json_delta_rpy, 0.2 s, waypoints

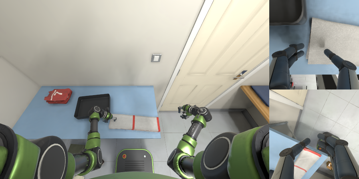R 445 -414 982, 13 5 -99, -86 -50 -14, 19, tips 0 -19 145, 12 17 146, -12 17 147. L 424 233 861, 0 -7 -100, 2 -100 7, 54, tips 0 36 145, 12 -35 147, -12 -35 147. Base. Head 0 54. Camera 106 0 1820, 59 0 -81, 0 -100 0

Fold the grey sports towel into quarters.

{"right": {"position": {"x": -0.1, "y": 0.0, "z": 0.0}, "thumb": {"thumb_x": 0.0, "thumb_y": -0.2, "thumb_z": 0.4}, "index": {"index_x": 0.0, "index_y": 0.2, "index_z": 0.2}, "middle": {"middle_x": 0.0, "middle_y": 0.3, "middle_z": 0.4}}, "left": {"position": {"x": 0.1, "y": -1.6, "z": -13.7}, "rotation": {"roll": 0.0, "pitch": -0.1, "yaw": 0.0}, "thumb": {"thumb_x": 0.0, "thumb_y": -0.6, "thumb_z": 0.0}, "index": {"index_x": 0.0, "index_y": 0.5, "index_z": -0.1}, "middle": {"middle_x": 0.0, "middle_y": 0.5, "middle_z": -0.1}}, "base": {"forward": 0.1, "left": 0.0, "turn_left": 0.0}}
